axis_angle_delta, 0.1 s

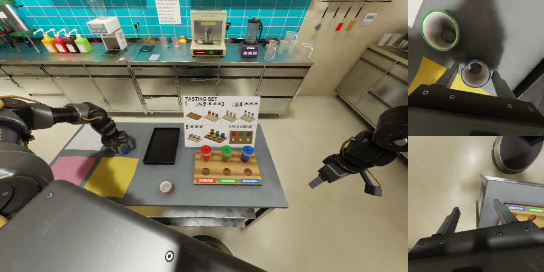R 485 -310 193, 0 0 -100, -63 77 0, 76. L 426 635 40, 11 9 -99, 63 -78 0, 76. Base. Head 20 49. Camera 124 27 704, 62 23 -75, 34 -94 0

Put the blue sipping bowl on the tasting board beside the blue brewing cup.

left position: 0.0 0.0 0.0; gripper: 7.3
base: 0.0 0.0 0.0
